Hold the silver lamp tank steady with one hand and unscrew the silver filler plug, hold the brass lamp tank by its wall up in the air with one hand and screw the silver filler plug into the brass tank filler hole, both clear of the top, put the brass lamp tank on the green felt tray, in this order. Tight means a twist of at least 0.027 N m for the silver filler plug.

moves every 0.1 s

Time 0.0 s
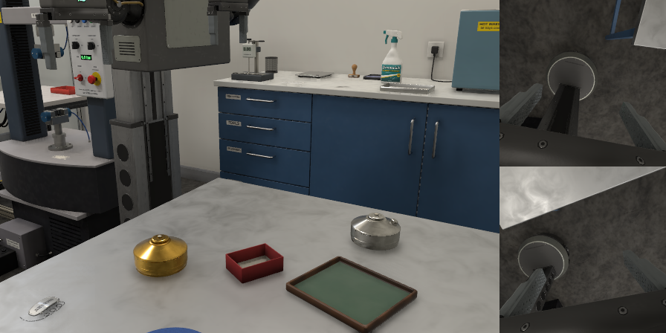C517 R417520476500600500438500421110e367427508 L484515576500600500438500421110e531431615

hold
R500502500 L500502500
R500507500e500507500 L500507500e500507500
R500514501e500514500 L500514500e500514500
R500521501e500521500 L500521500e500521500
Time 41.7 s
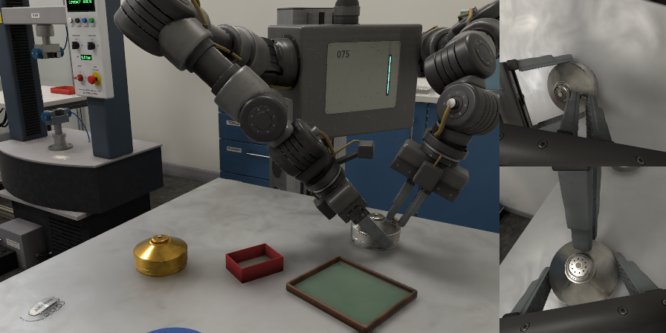C517 R554589437569573503505500400084e459497445 L559582434460591514586542472011e613506485

L500500500525445491500e500499499
L500500500525444492500e501500500
L500500500524444491500e500499500
L500500500524445491500e500499500
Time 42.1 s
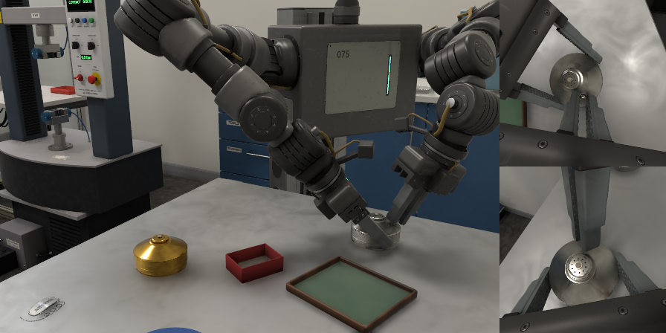C517 R554589437569572503505500400084e459497445 L559582434460591514581527552011e613506485

L500500500524445491500e499500500
L500500500524444492500e500500501
L500500500524444492500e500499501
L500500500525445492500e499500500
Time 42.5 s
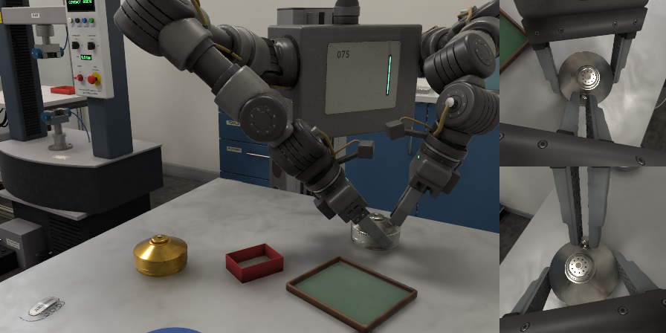C517 R554589437569572503505500400084e459497445 L559582434460591514524495597011e613506485

L500500500525445492500e499500500
L500499500525444491500e498500500
L500500500524445491500e500499500
L500500500524445491500e499500500
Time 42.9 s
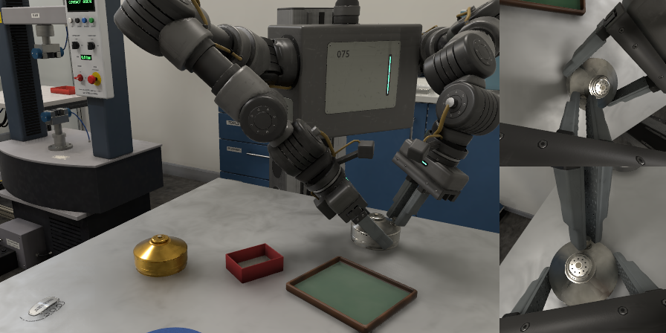C517 R554589437569572503505500400084e459497445 L559582434460591515459468586011e613506485

L500500500524444492500e501502500
L500499500524444492500e501501500
L500499500525444492500e500501500
L501498500520455493500
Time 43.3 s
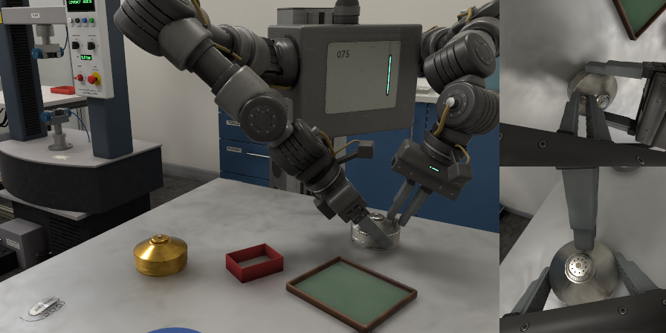C517 R554589437569572503505500400084e459497445 L559582434460591514410459512011e613506485

L501497500511475496500
L502496500
hold
hold
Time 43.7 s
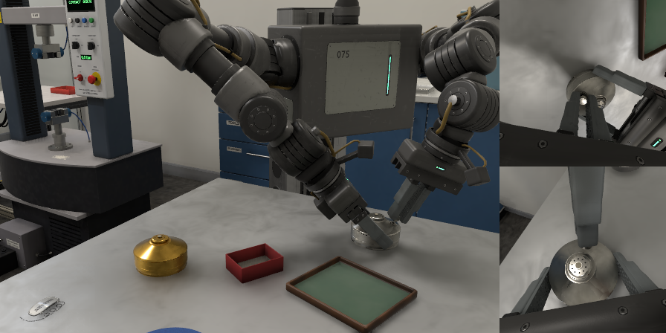C517 R554589437569572503505500400084e459497445 L559581434460591514408462488011e612506485

hold
R500500500500500500526
hold
hold
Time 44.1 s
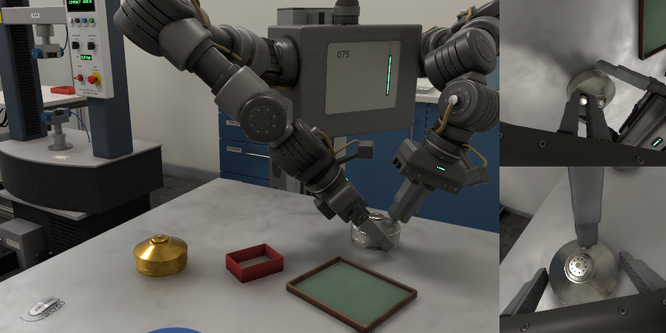C517 R554589437569572503505500400108e459497445 L559581434460591514408462488011e612506485

hold
R500499500 L500499500
R497494500 L502495499
R493487500 L504488499
